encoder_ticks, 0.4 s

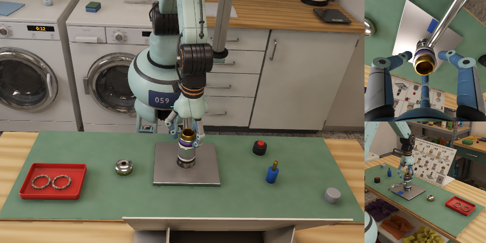R joints -8 20 111 -2 42 -78, 434 65 132, -1 0 -100, 4 100 0, 61, tips 0 -39 147, 33 19 147, -34 19 147. Torso joints 280. Base. Camera 1176 -7 764, -79 5 -62, 3 100 5
1952,2280,3310,2026,2522,1159,61,0,-39,147,33,19,147,-34,19,147,280,0,0,2048

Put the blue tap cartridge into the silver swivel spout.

1949,2250,3297,2027,2565,1165,34,0,-24,147,21,12,147,-21,12,147,280,0,0,2048
